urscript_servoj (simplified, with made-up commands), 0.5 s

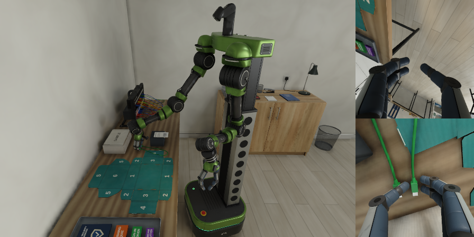R joints -12 32 46 -29 -103 -43, 607 -162 798, 8 -1 -100, 55 83 3, 22, tips 0 -20 146, 12 19 147, -12 19 146. L joints 33 -23 128 -28 -110 -35, 281 428 899, 33 34 -88, -94 6 -33, 22, tips 0 20 146, 12 -19 147, -12 -19 147. Torso joints 686. Base. Camera 602 1123 1706, -21 -86 -46, -97 24 -1
right: servoj([-0.2175, 0.5617, 0.8039, -0.5052, -1.8057, -0.7468])
right: rq_move(210)
right: set_thumb([0.000, -0.020, 0.146])
right: set_index([0.012, 0.019, 0.147])
right: set_middle([-0.012, 0.019, 0.146])
left: servoj([0.5812, -0.4012, 2.2326, -0.4945, -1.9277, -0.6095])
left: rq_move(210)
left: set_thumb([0.000, 0.020, 0.146])
left: set_index([0.012, -0.019, 0.147])
left: set_middle([-0.012, -0.019, 0.147])
set_torso([0.686])
set_base([0.000, 0.000, 0.0000])

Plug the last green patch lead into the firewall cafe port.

right: servoj([-0.2173, 0.5625, 0.8003, -0.5043, -1.8037, -0.7463])
right: rq_move(247)
right: set_thumb([0.000, -0.011, 0.146])
right: set_index([0.012, 0.009, 0.147])
right: set_middle([-0.012, 0.012, 0.146])
left: servoj([0.5804, -0.4004, 2.2318, -0.4947, -1.9285, -0.6090])
left: rq_move(211)
set_base([0.000, 0.000, 0.0001])
